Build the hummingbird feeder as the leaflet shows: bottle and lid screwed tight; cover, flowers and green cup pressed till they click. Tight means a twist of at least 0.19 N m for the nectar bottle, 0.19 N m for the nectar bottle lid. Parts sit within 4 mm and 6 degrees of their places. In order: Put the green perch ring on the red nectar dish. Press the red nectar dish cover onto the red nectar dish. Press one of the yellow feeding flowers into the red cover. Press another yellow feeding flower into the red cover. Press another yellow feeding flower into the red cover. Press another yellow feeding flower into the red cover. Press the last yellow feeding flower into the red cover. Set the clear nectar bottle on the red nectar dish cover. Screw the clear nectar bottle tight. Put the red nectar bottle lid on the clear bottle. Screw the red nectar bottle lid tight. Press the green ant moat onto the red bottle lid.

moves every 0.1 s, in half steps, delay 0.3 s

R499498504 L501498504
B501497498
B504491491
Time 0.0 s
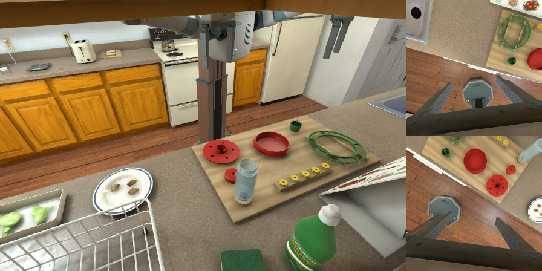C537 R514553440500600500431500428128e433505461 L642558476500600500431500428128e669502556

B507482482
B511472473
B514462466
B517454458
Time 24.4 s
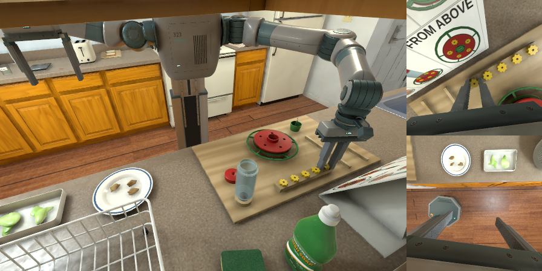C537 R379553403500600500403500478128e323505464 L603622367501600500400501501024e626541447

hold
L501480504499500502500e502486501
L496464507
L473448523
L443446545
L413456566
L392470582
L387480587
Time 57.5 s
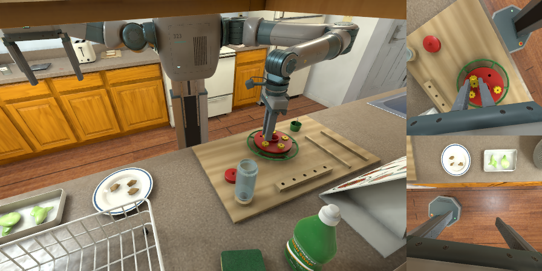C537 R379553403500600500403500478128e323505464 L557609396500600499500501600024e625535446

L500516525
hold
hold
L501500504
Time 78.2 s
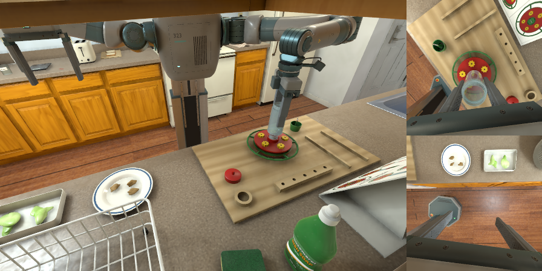C537 R379553403500600500403500478128e323505464 L567596401500600500497500400056e631527456

L500510502500606500500
L500510502500632500500e500508498
L501510504500646500500e500504500
L501510504500650500500
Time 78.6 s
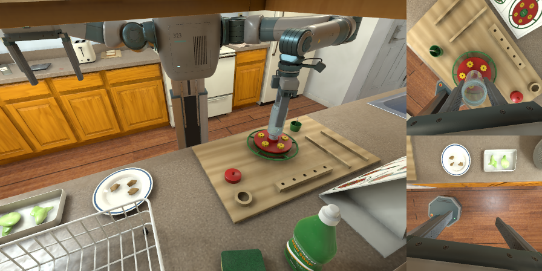C537 R379553403500600500403500478128e323505464 L567596401500600500477500403056e631528456

L501510504500652500500
L501510504500652500500
L501510504500652500500e500510498
L501510504500652500500e500508498
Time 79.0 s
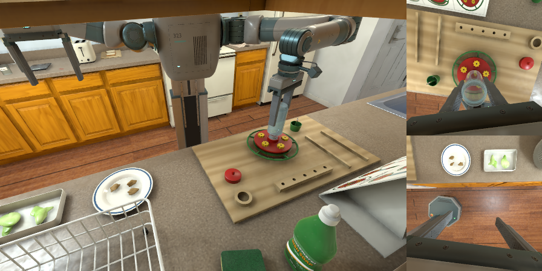C537 R379553403500600500403500478128e323505464 L567596401500600500417500444056e632528456

L501510504500652500500e497504497
L503510503500654500500e500504500
L503510503500654500500
L503510503500654500500
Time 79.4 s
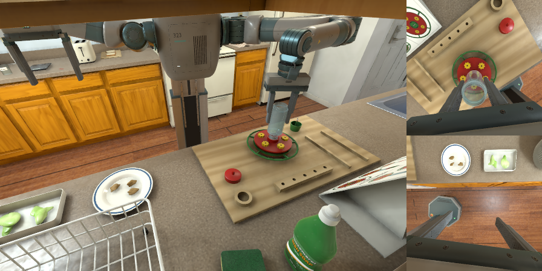C537 R379553403500600500403500478128e323505464 L567596401500600500402500520056e632529456

L503510503500652500500
L503510503500652500500
L502510501500652500500e500506498
L502510501500652500500e500504498
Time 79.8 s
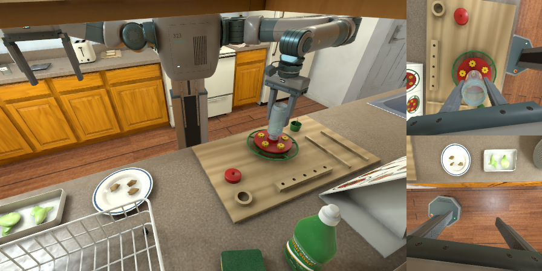C537 R379553403500600500403500478128e323505464 L567596401500600500447500585056e632529456

L502510501498652500500e500504500
L502510501498654500500e500508500
L502510501498654500500e500508500
L502510501498654500500
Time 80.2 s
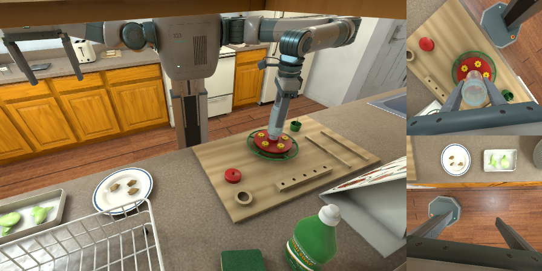C537 R379553403500600500403500478128e323505464 L567596401500600500523500597056e632530456

L502510501498652500500
L502510501498652500500
L500510502498652500500e500508500
L500510502498652500500e500508500
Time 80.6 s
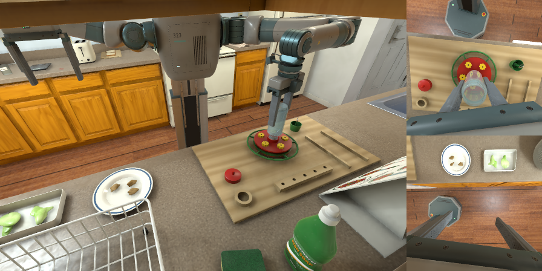C537 R379553403500600500403500478128e323505464 L567597401500600500586500551056e632530456

L500510502498646500500e500506500
L500510502500608500500e502506501
L500510502500566500500
hold
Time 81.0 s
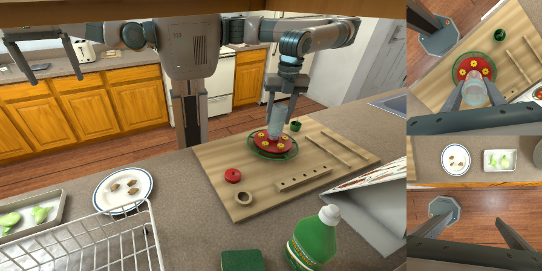C537 R379553403500600500403500478128e323505464 L567597401500600500599500484056e632531456

hold
hold
hold
L500504502
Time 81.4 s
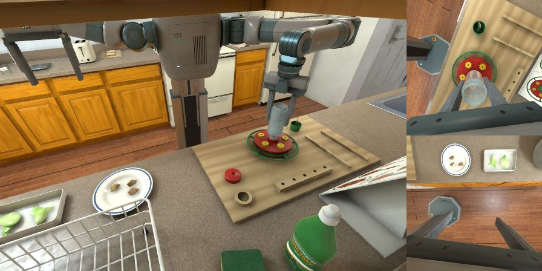C537 R379553403500600500403500478128e323505464 L567597401500600500581500441056e631531456

L500500502498500500510
L500498502
hold
hold
hold
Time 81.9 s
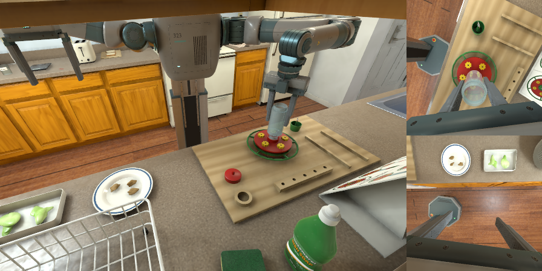C537 R379553403500600500403500478128e323505464 L567597401500600500580500440056e631531456

hold
L503498503500494500500
L503498503500456500500
L503500503500410500500
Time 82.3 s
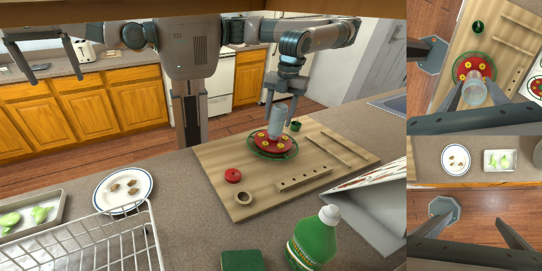C537 R379553403500600500403500478128e323505464 L567597401500600500580500440066e632531456

L500500502500374502500e500496500
L500500502500356502500
L500498502500348500500
L501498504500346500500
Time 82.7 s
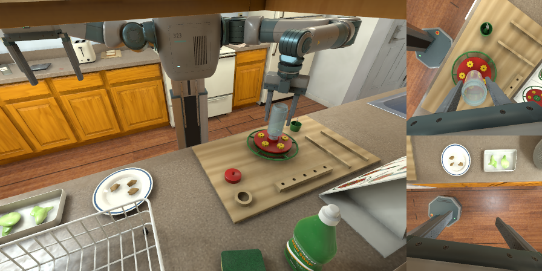C537 R379553403500600500403500478128e323505464 L567597401500600500593500463066e632531456

L500498502500346500500
L500498502500346500500e502496501
L502500501500346500500
L503500503500346500500
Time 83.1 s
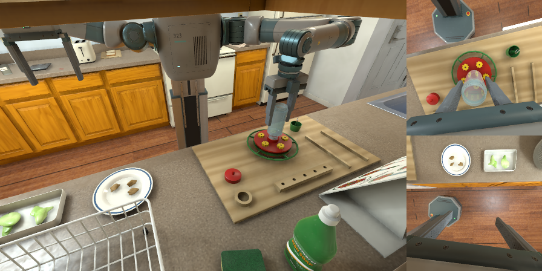C537 R379553403500600500403500478128e323505464 L567597401500600500592500540066e632530456

L501500504500344500500e500494500
L500498502500344500500
L500498502500344500500
L500498502500346500500
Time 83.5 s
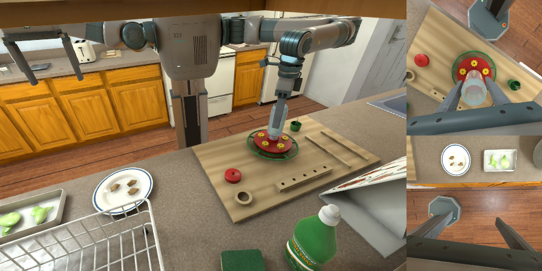C537 R379553403500600500403500478128e323505464 L567597401500600500534500594066e632530456

L500500502500346500500e500498498
L500500502500346500500
L500498502500346500500
L501498504500346500500e500492500
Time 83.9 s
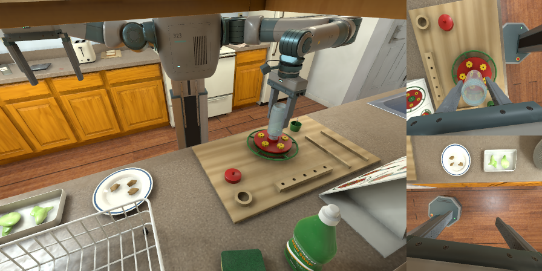C537 R379553403500600500403500478128e323505464 L567597401500600500454500589066e632530456

L501498504500346500500
L501498504500344500500
L500498502500344500500
L502498501498344500500e500496500
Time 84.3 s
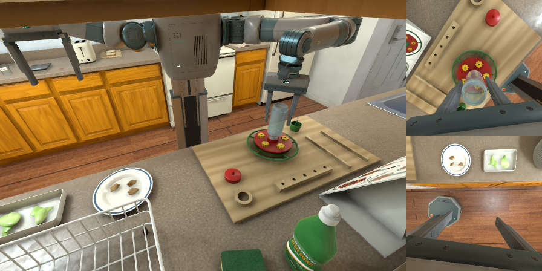C537 R379553403500600500403500478128e323505464 L567597401500600500404500527066e632529456

L502498501499346502500
L502498501499346502500
L501500504500346502500e498494499
L501500504500352500500
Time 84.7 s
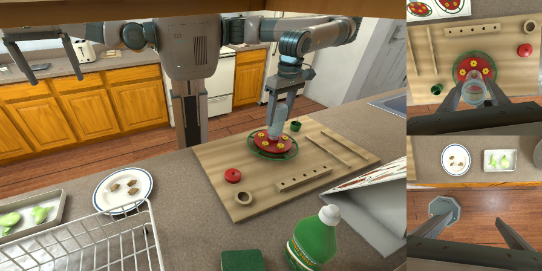C537 R379553403500600500403500478128e323505464 L567597401501600500415500448066e631528456

L500500502500390500500
hold
L500498502
L500498502500490500460
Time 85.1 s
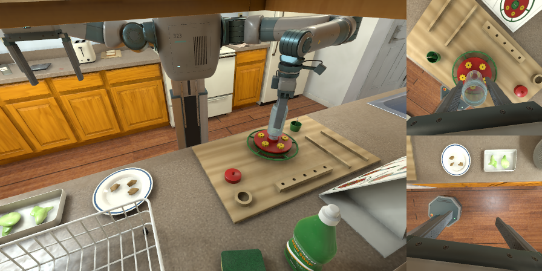C537 R379553403500600500403500478128e323505464 L567597401500600500478500402066e632527456

L501498504500496500460
L501498504500498500460
L501498504500500500490
L500500502500504500490
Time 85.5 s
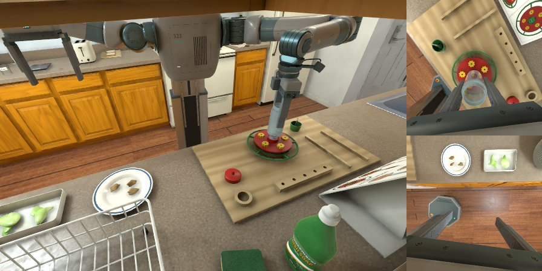C537 R379553403500600500403500478128e323505464 L567597401500600500497500400055e631527456

L500506502500516500490
L500512502500534500500
L501512504500570500500
L501514504500606500500e500510498
L501514504500634500500e502508501
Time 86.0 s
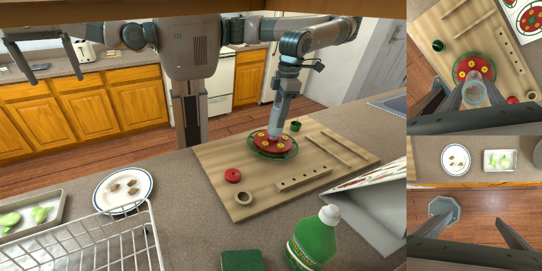C537 R379553403500600500403500478128e323505464 L567597401500600500496500400055e631527456

L501514504500648500500e502508501
L501514504500652500500e502508501
L501514504500654500500
L501514504500654500500
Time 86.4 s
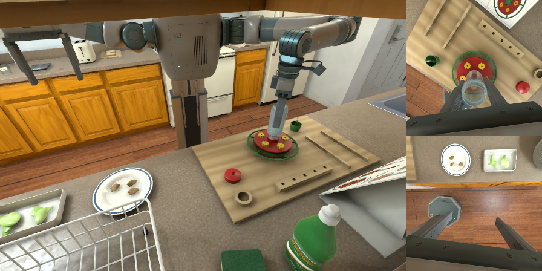C537 R379553403500600500403500478128e323505464 L567597401500600500453500412055e631528456

L501514504500656500500
L503514503500656500500e497510497
L503514503500656500500e500506500
L503514503500654500500
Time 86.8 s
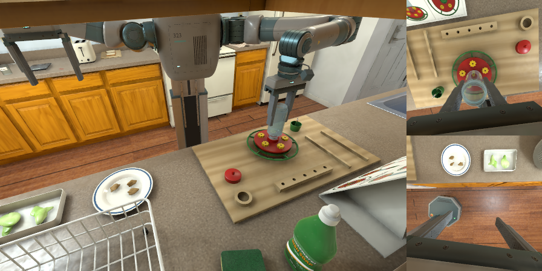C537 R379553403500600500403500478128e323505464 L567597401500600500404500473055e632528456

L503514503500654500500
L503514503500654500500
L503514503500656500500e500512498
L503514503500656500500e500510498
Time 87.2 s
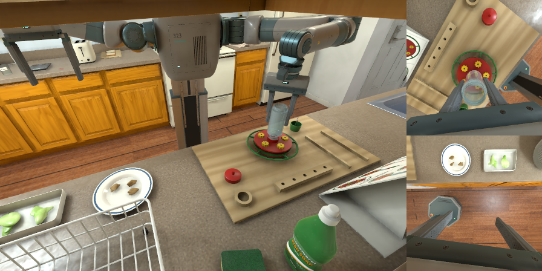C537 R379553403500600500403500478128e323505464 L567597401500600500414500551055e632529456

L503514503500656500500e502506501
L503514503500656500500e502506501
L503514503498654500500
L503514503498654500500
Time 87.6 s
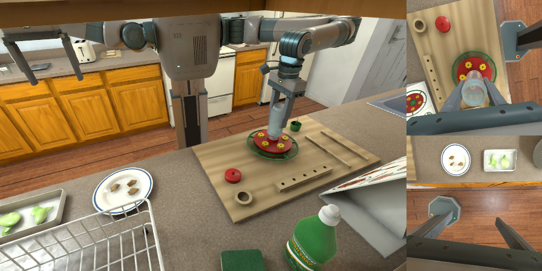C537 R379553403500600500403500478128e323505464 L567597401500600500478500598055e632529456

L502514501498650500500
L502514501500626500500
L502514501498596500500
L502512501498570500500e498504499
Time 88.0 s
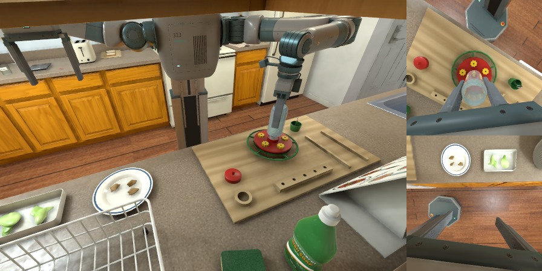C537 R379553403500600500403500478128e323505464 L567597401500600500555500583055e632530456

L502512501498558500500e498502499
L502512501498552500500
L502512501498552500500
L502512501498552500500
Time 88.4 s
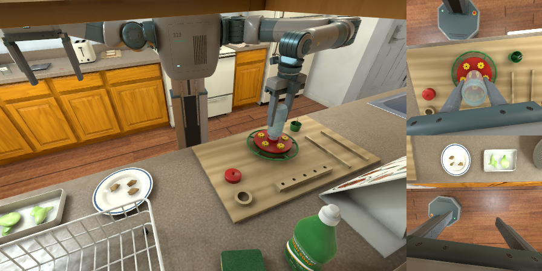C537 R379553403500600500403500478128e323505464 L567597401500600500592500539055e632531456

L502512501498550500500
L502512501498536500500
hold
L502512501498512500500
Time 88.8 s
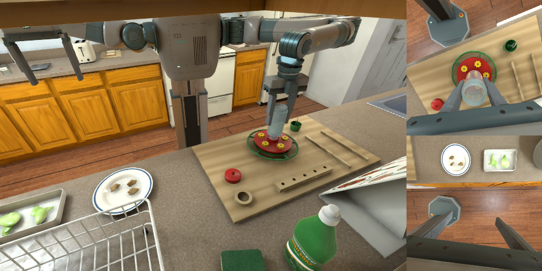C537 R379553403500600500403500478128e323505464 L567597401500600500599500513055e632530456

hold
hold
hold
L502506501500502500500
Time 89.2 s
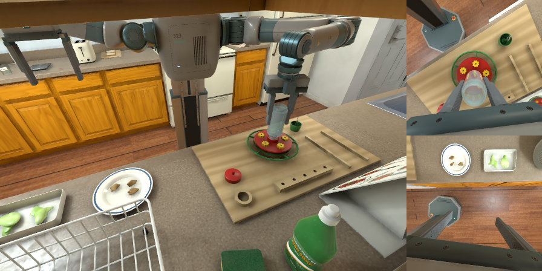C537 R379553403500600500403500478128e323505464 L567597401500600500600500499055e632531456

L500500502500500500515
L500498502
hold
L501494504
L501496504
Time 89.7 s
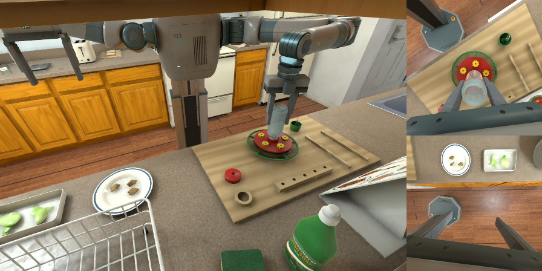C537 R379553403500600500403500478128e323505464 L567598401500600500600500498067e631531456

L501498494
L501498477500498500500
L498500457500492500500
L497500439500478500500
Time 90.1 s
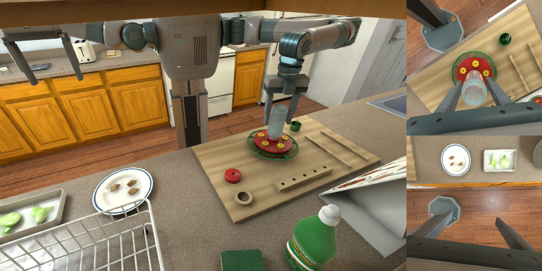C537 R379553403500600500403500478128e323505464 L567597401500600500600500498070e632530456

L495500419500452500500e463494449
L489500406498424500508
L476504401498400500500
L460510403498384499500
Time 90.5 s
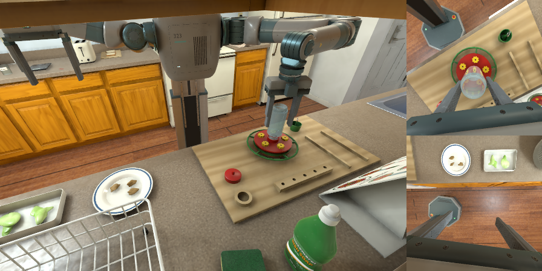C537 R379553403500600500403500478128e323505464 L566597395500600501600500502070e629531452

L438520416500376498500
L420528433500372498500e423512422
L407532448498370499500e425512430
L399534459498370499500e422510433
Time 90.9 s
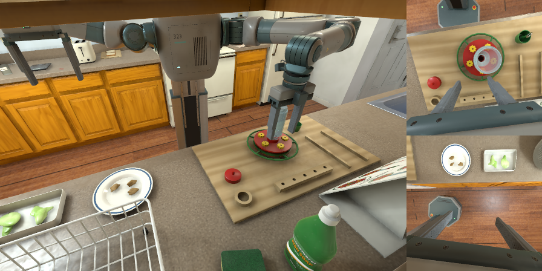C537 R379553403500600500403500478128e323505464 L564598381500600501589500546078e622530443

L397536465498368500500
L397534465498368500500
L402534468498368500500
L408532469500370500500
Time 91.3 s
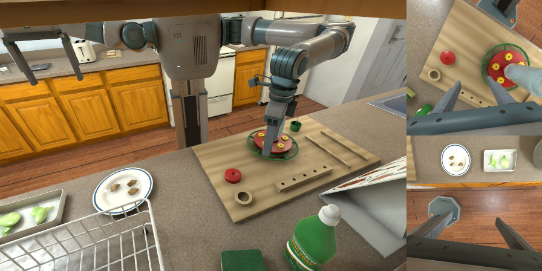C537 R379553403500600500403500478128e323505464 L551603371500600501540499592078e610532431

L417530473500370500500e426522456
L427528479500374500500e431518461
L440528484498388500500e446514472
L454528489498410500500
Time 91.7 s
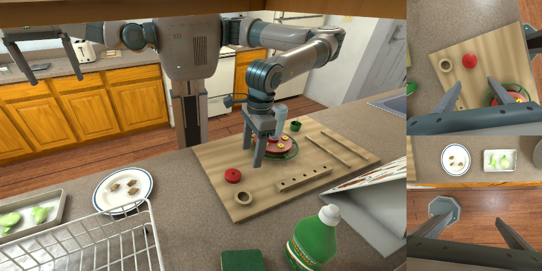C537 R379553403500600500403500478128e323505464 L535608365500600500472500596078e598535422

L471526493498440500500
L485522496498466500500
L494516499
L499506502500494500500
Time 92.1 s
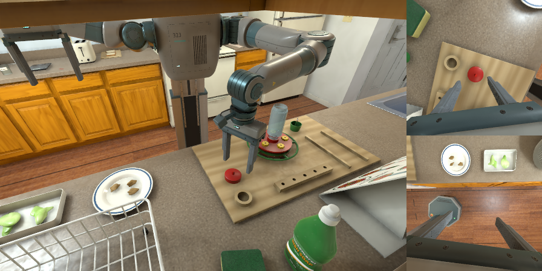C537 R379553403500600500403500478128e323505464 L526612362500600501425500567078e589537417

L500502502
hold
hold
hold
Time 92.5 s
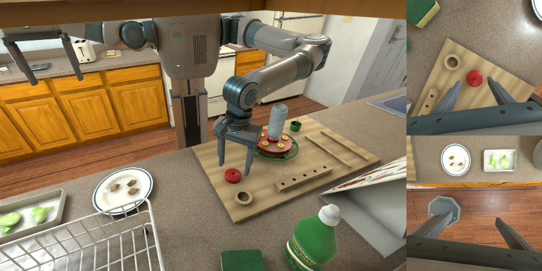C537 R379553403500600500403500478128e323505464 L523616361500600500414500550078e587539416

L501510504
L501522504498500500500
L501538504
L501544504
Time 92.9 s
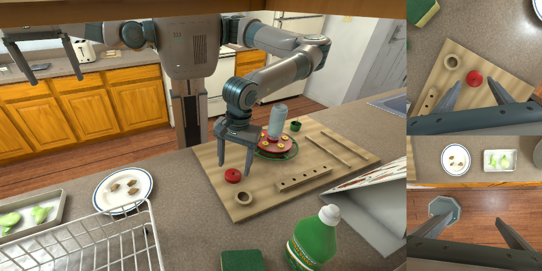C537 R379553403500600500403500478128e323505464 L523616361500600500413500550078e587539416

L501542504
L500532502
L500520502
hold
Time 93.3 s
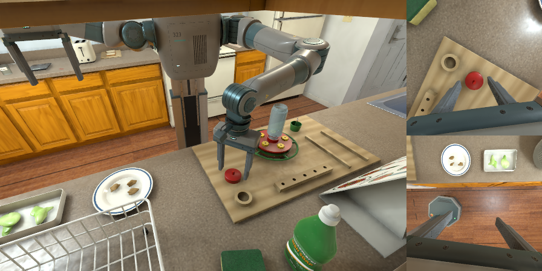C537 R379553403500600500403500478128e323505464 L523622361500600500413500550078e587542416

hold
L502500501500500500460
L502500501500500500460
L502498501500500500460
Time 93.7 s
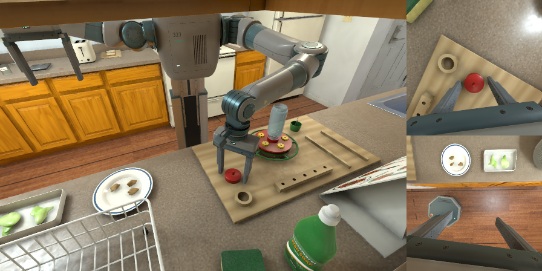C537 R379553403500600500403500478128e323505464 L523625361500600500413500550078e586545416

L501498504500500500460
L501498504500500500490
L501498504500500500490
L501498504500500502490
hold
L502498501
